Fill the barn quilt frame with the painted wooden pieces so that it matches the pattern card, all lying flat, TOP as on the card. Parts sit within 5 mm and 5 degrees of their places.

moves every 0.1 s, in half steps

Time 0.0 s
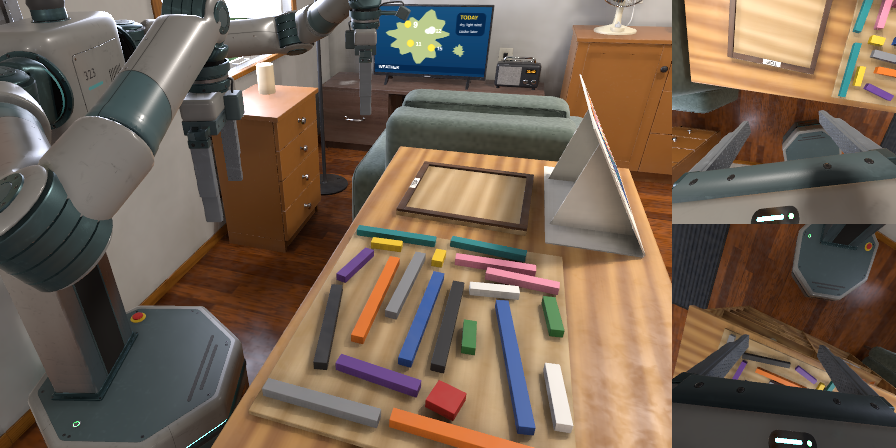C531 R456588426500600500504500600128e428558356 L518588541500600500495500400128e472555604

R498498502 L498498502
B503502501
B509507503
B519513505
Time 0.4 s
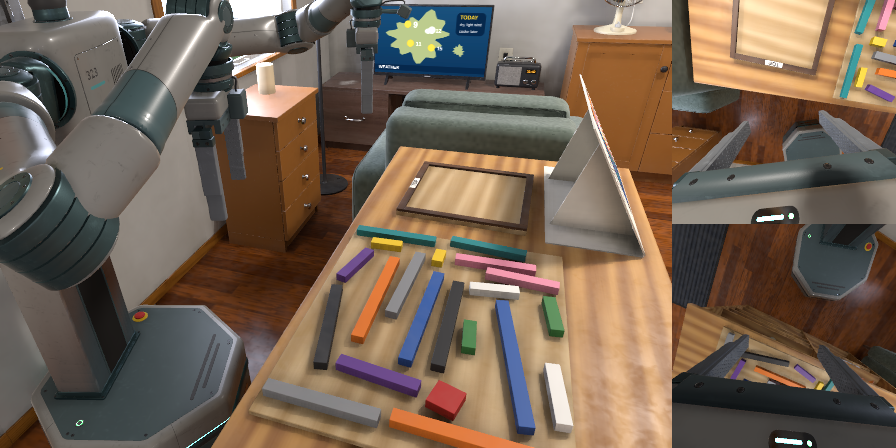C531 R459588428500600500504500600128e430558357 L520587544500600501496501400128e473555605

B529520507
B537526510
B543531512
B548534513
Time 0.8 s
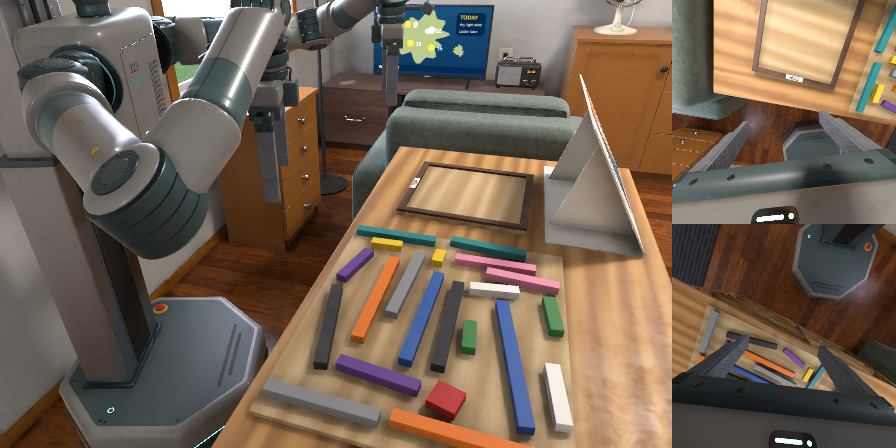C531 R479588442500600500500500600128e450558369 L537588560500600500499500400128e486555618

B552536514
B554538514
B553538514
B551536514
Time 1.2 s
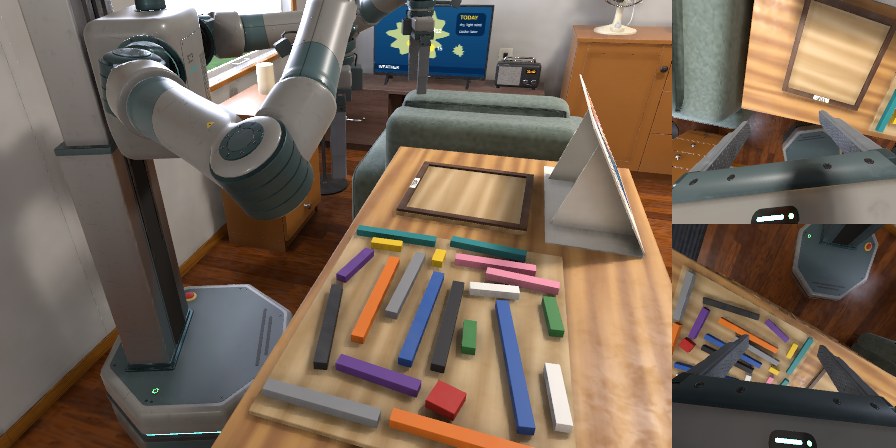C531 R501588460500600500497500600128e478558388 L555588580500600500503500400128e504555638

B547533513
B542530512
B534525510
B526518507
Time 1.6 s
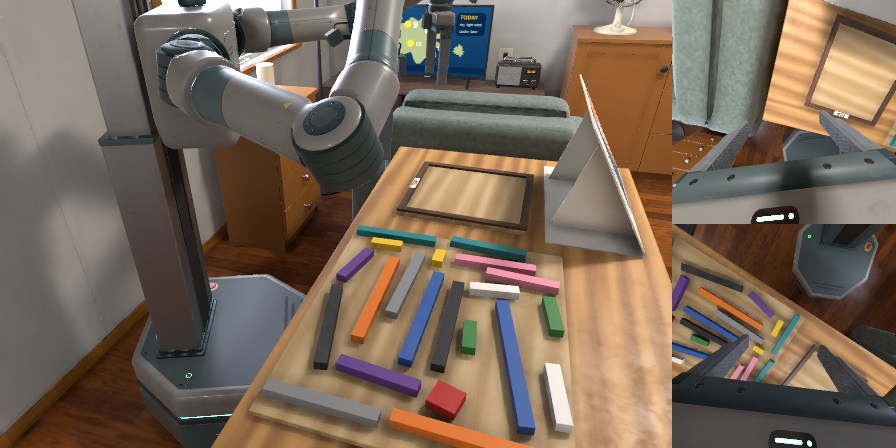C531 R522588478500600500493500600128e501558405 L571588600500600500506500400128e517555656

B517511504
B508505502
hold
hold
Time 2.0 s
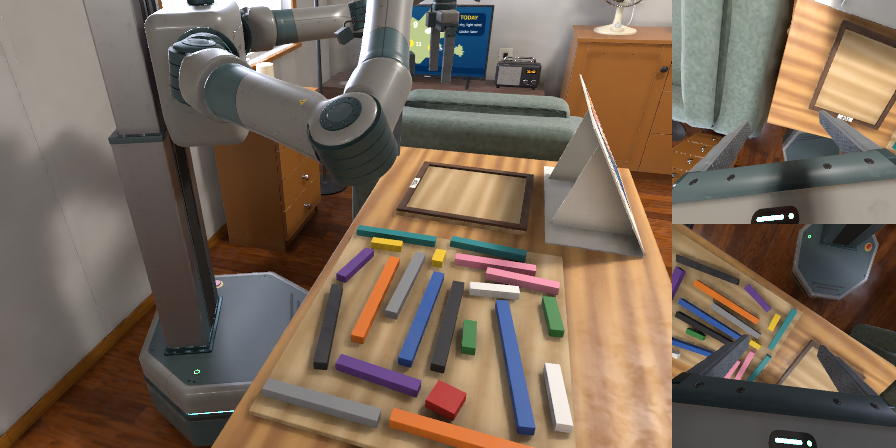C531 R526588482500600500493500600128e506558409 L574587604500600500507500400128e521555660

hold
hold
hold
hold
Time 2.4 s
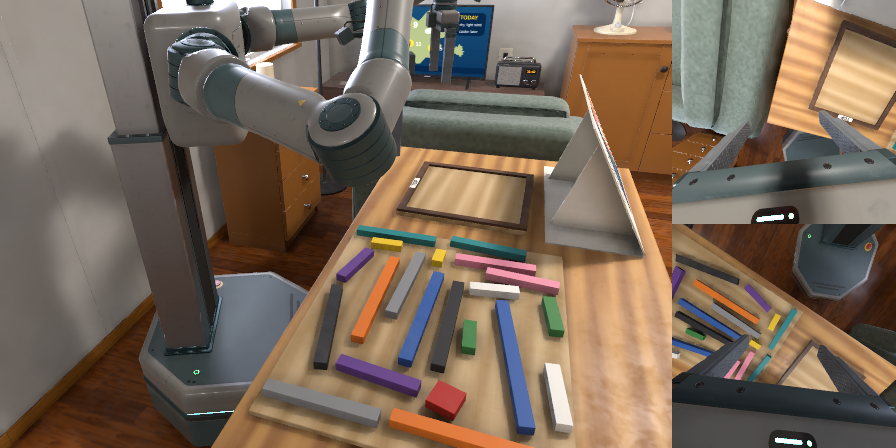C531 R526588482500600500493500600128e506558409 L574588604500600500507500400128e521555660

hold
R505498488502514498460e483490485 L479494513e487490519
R515496473502526496460e464476468 L459492530e474478547
R526494453504538494460e442464453 L431486552e450456579
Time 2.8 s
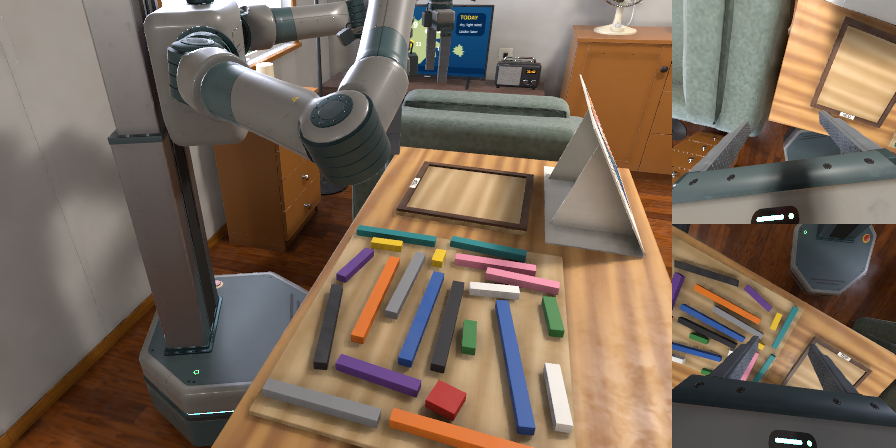C531 R527588480501600501499499600092e503556406 L572587605500600500507500400128e519553663

R533492438506544492460e429460448 L407480565e431440598
R540492430506546492460e427468448 L394478576e413426607
R544492426508546494476e436480459 L388476578e403422603
R546492428508546494500 L388478578e395426598
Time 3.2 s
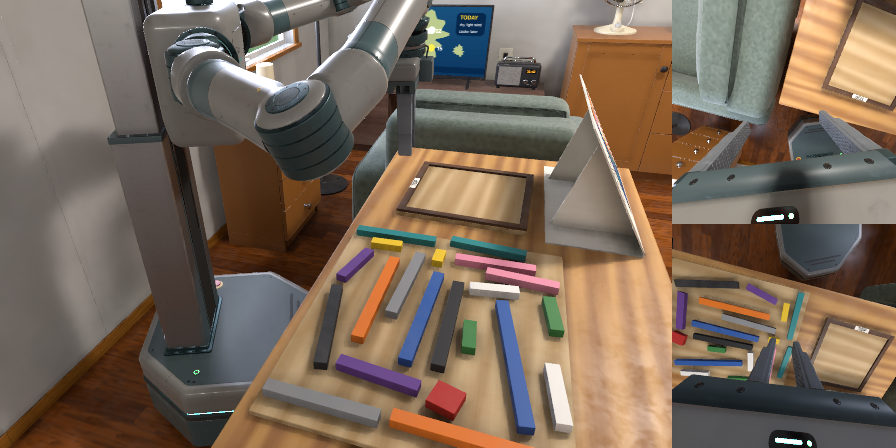C531 R535587467505600504529495596031e491550398 L553584619501600501507501400128e505542681

R550492427508546494500 L388480578e396450587
R550490429508546494500 L388480578
R553490431508546494500 L388478578
R557490435508546494500 L392478576
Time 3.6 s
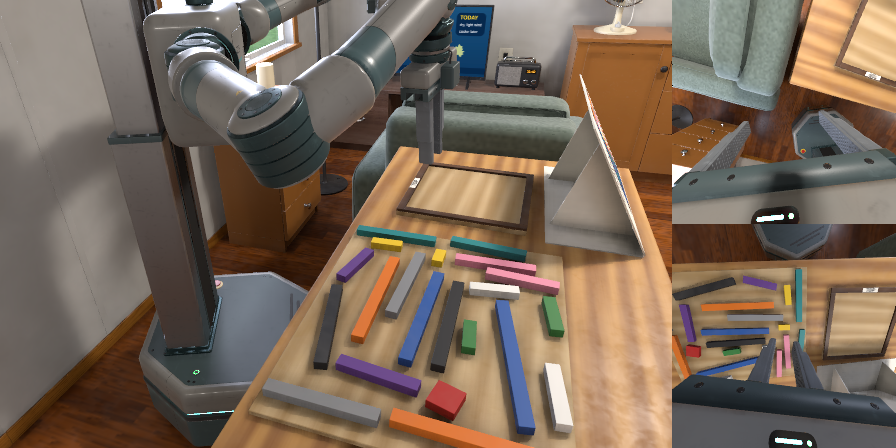C531 R545585455510599507554489583031e484550393 L534580632501600500507500400128e487536696

R559490437508546494500 L398480571
R561490439508546496500 L409482563
R565490441508546496500 L425484554
R569490446510546495500 L444488541
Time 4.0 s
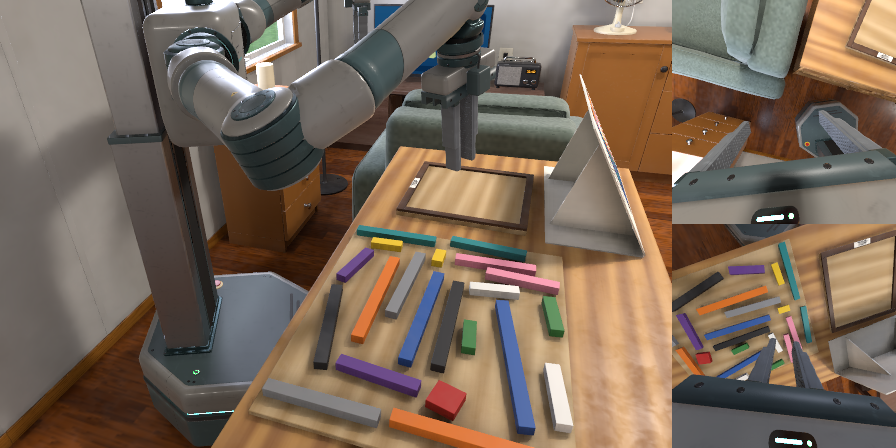C531 R556584444514599509575483565031e482551393 L519578642501600500507500400128e471537705

R574490450510546495500 L461492528
R576488456512544495500 L479494515
R578488462512544495500
R580488468512544495500 L496498502
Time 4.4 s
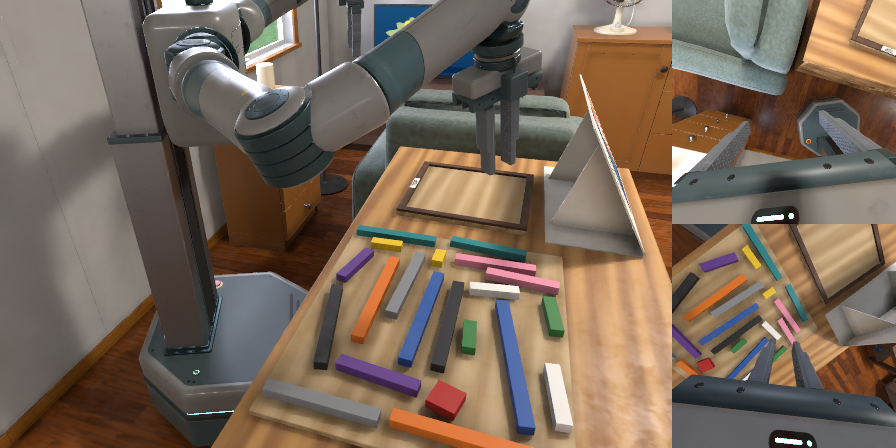C531 R568582437518598512587479544031e486551394 L516577645500600500507500400128e466538707

R583488478512546497500
R585486486512546497500
R588486495514544497500e556490535
R588486503514544497500
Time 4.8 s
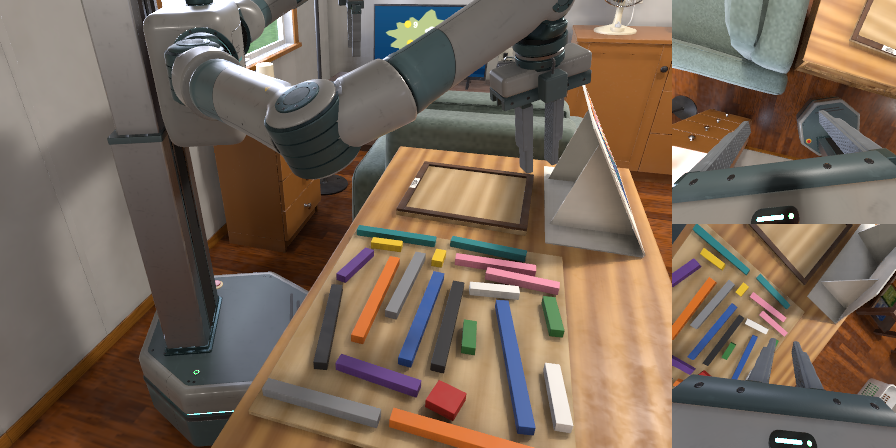C531 R585581434522596515596476514031e494550399 L516577645500600500507500400128e466538707

R589488511514544497500
R587488520514544497500
R585488526516544497500
R584486534516544497500
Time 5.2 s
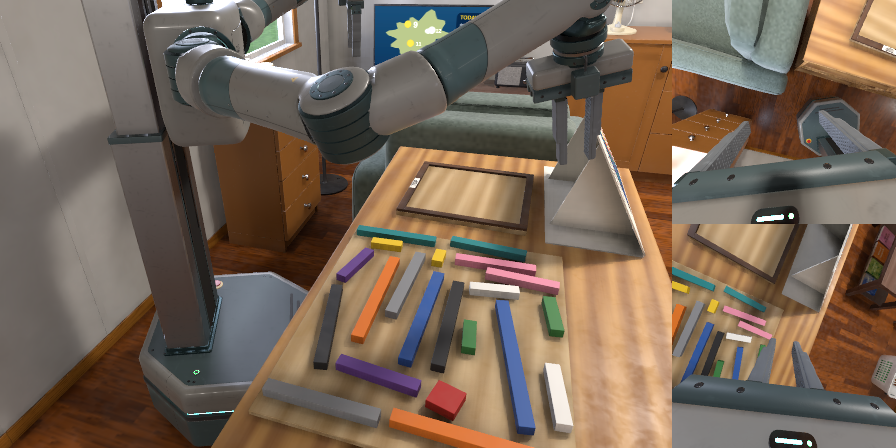C531 R600579437527595518596476485031e504549407 L516577645500600500507500400128e466538708

R582486538518544499500
R580486544518544499500
R577486548518544499500
R575488550518544499500
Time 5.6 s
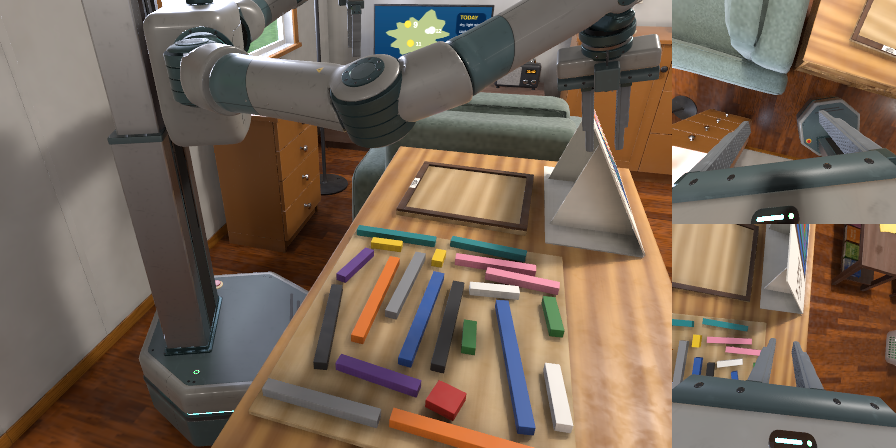C531 R614577444531593520588479458031e514547416 L516577645500600500507500400128e466538708

R573488554518542499500
R569490557520542501500
R569488559520542501500
R565490559520542501500
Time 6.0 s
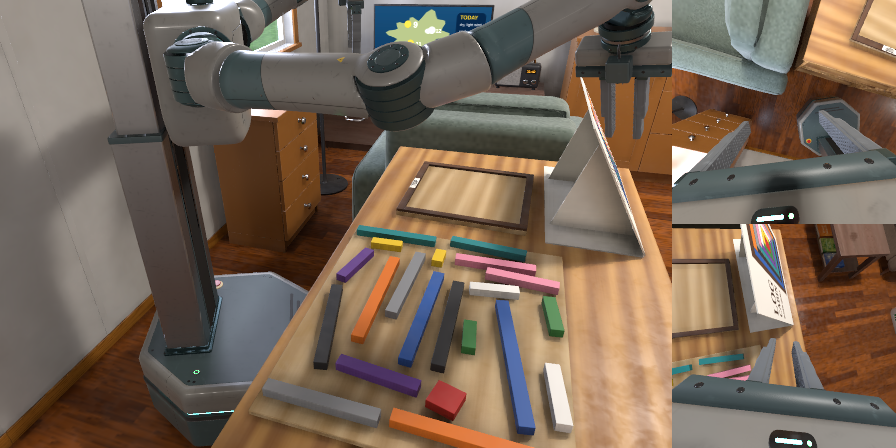C531 R627576454535591523575487435031e523545427 L515577645500600500507500400128e466538708

R565488561520542501500
R559490561520542501500
R557490559522542503500
R549492552522542503500
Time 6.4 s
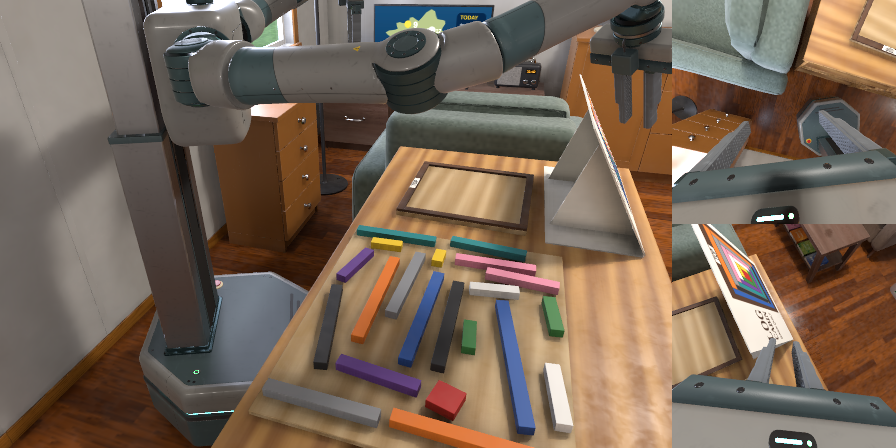C531 R637574465539588525556499417031e530543439 L515577645500600500507500400128e466538708

R540494544522540503500
R528496533518532501500
R517496521512522501500
R509498512508512500500
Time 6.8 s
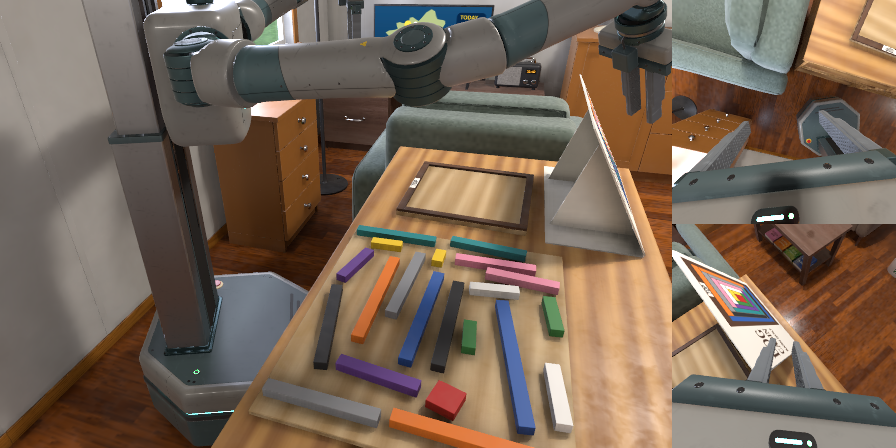C531 R643574470542587527540508409031e533542446 L515577645500600500507500400128e465538708

hold
R498498500
hold
hold
hold
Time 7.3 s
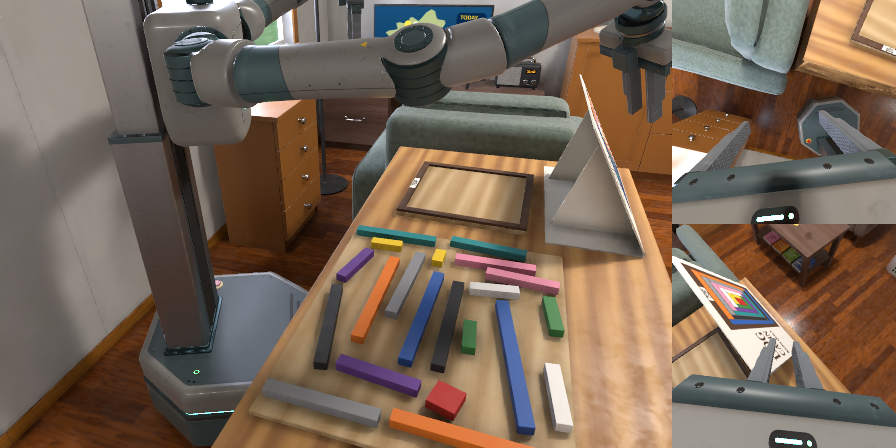C531 R643574471543586527539509408031e533543446 L515577645500600500507500400128e465538708

hold
R494496498 L496496498
hold
hold
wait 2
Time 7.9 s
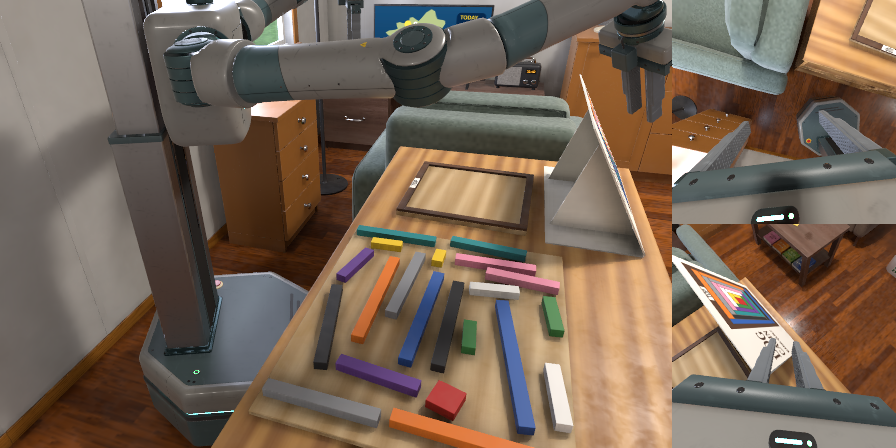C531 R643573470543586527539509408031e533543446 L515577645500600500507500400128e465538708

hold
hold
R496498500
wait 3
R489506481494492502500
R480514457488484503500
R468526426482478505500
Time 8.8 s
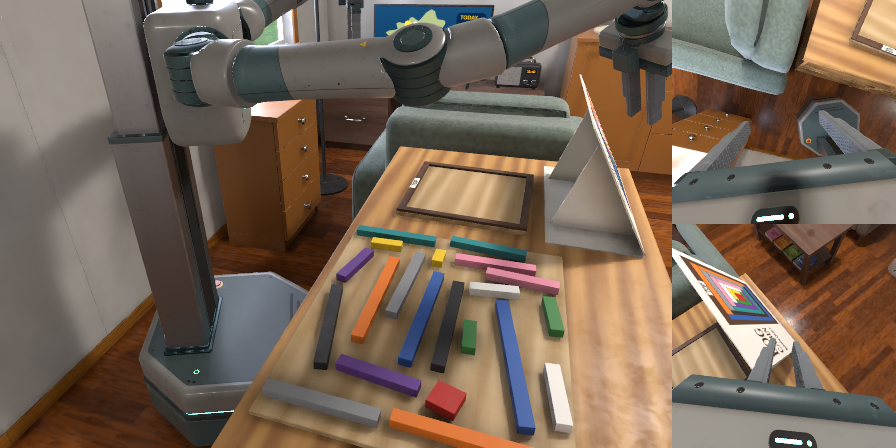C531 R642574469542587527541508409031e532542445 L515577645500600500507500400128e465538708

R457538404480476505500
R448550393480474507500
R442558391482474507500
R436564393482472507500
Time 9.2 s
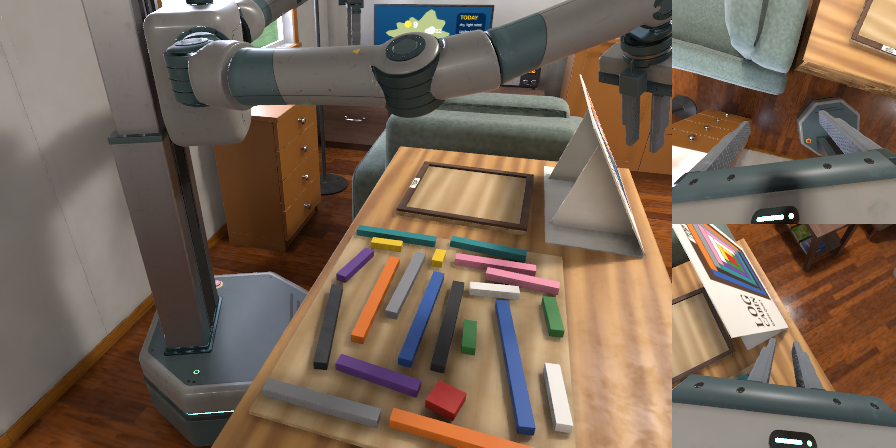C531 R634583450535591522556498417031e529545437 L515577645500600500507500400128e465538708

R433566395482472507500
R427572398482472509500
R423574402482472509500
R419576406485472511500
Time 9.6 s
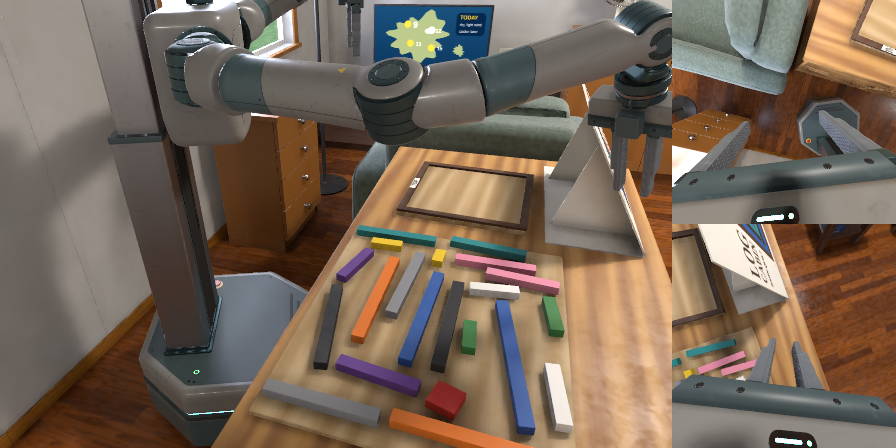C531 R622595432527595517569493428031e521551425 L515577645500600500507500400128e465538708

R415576408485472511500
R411576412485470511500
R406576417487470511500
R402574423487470511500
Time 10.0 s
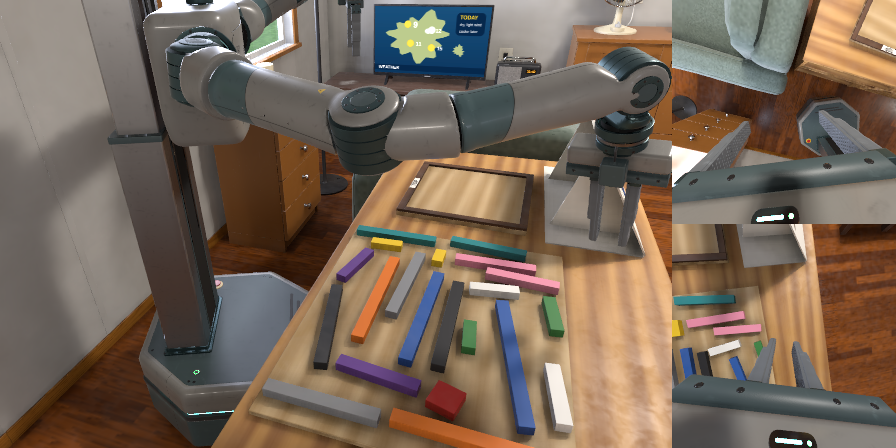C531 R610607418520597512580491440031e511558413 L515577645500600500507500400128e465538708

R398572427489472511500
R396568431489470511500
R395562435489470511500
R395556441489470513500
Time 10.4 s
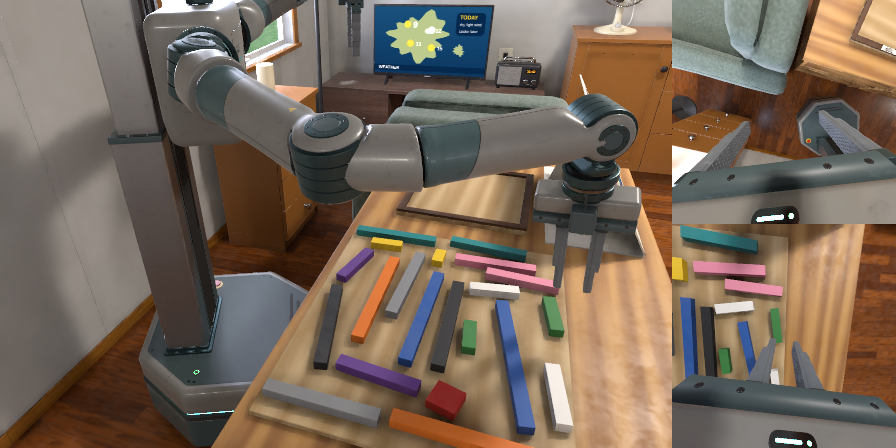C531 R591621404512599507591492459031e497562402 L515577645500600500507500400128e465538708

R397548449489470513500
R408538459491470514500
R420528466491472512500
R441518477493478510500
